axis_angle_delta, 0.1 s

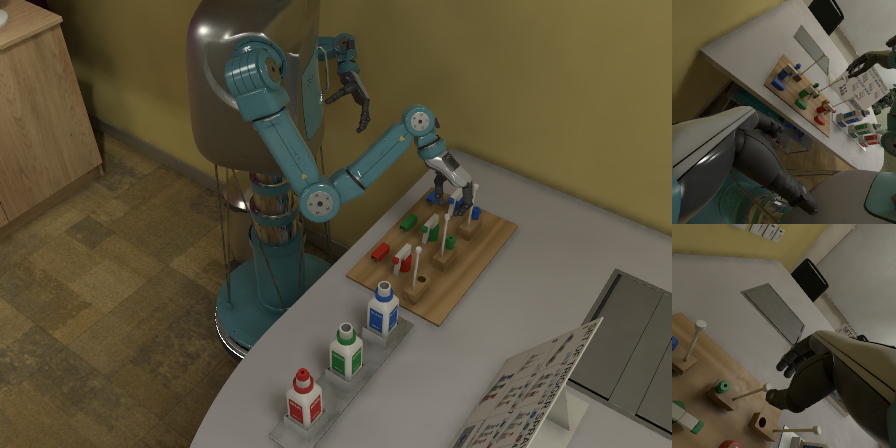R 494 -239 214, -3 -7 -100, 89 -46 1, 31, tips 15 24 124, 21 70 125, 4 70 125. L 190 133 183, -32 -92 -22, -80 14 58, 96, tips 15 12 123, 21 -106 124, 4 -106 125. Base. Camera 428 -1448 1281, -12 71 -69, 99 16 -1

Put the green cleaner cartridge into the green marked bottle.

right position: 1.5 3.0 -3.7; rotation: 0.94 0.35 0.00 0.5; gripper: 3.1; thumb: 0.0 0.0 0.0; index: 0.0 0.0 0.0; middle: 0.0 0.0 0.0
left position: 0.0 0.0 0.0
base: 0.0 0.0 0.0
